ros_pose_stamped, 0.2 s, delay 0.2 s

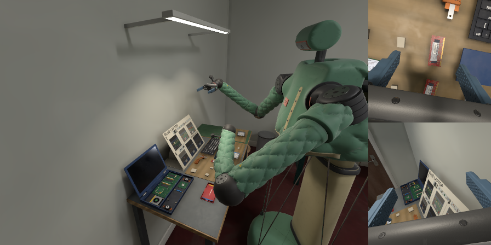R 635 -442 474, 62 77 -14, 78 -63 2, 110. L 525 -91 94, 30 -13 -94, -36 -93 1, 90. Base. Camera 584 939 771, 15 -91 -38, -99 -14 -6
right_pose: {position: {x: 0.6352, y: -0.4423, z: 0.4740}, orientation: {x: -0.679, y: -0.332, z: -0.594, w: 0.275}}
right_gripper: {position: 0.1100}
left_pose: {position: {x: 0.5246, y: -0.0914, z: 0.0944}, orientation: {x: 0.970, y: -0.177, z: 0.162, w: 0.036}}
left_gripper: {position: 0.0898}
base: {forward: 0.0000, left: 0.0000, turn_left: 0.000}

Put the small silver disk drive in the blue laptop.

right_pose: {position: {x: 0.6353, y: -0.4424, z: 0.4740}, orientation: {x: -0.679, y: -0.332, z: -0.594, w: 0.275}}
left_pose: {position: {x: 0.4439, y: -0.1548, z: 0.0861}, orientation: {x: 0.970, y: -0.186, z: 0.155, w: 0.032}}
base: {forward: 0.0001, left: 0.0000, turn_left: 0.000}
